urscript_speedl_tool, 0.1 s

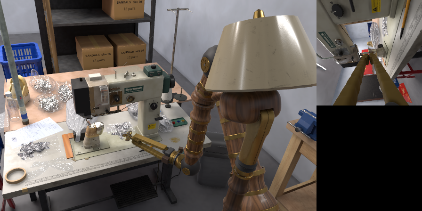R -51 915 1099, -84 1 55, 1 100 -1, 2. Camera 1061, 4 53 84, 100 -7 0

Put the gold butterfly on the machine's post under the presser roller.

speedl(in_tool([-0.137, -0.017, 0.138, -0.01, 0.32, 0.00]), a=5)
rq_move(255)
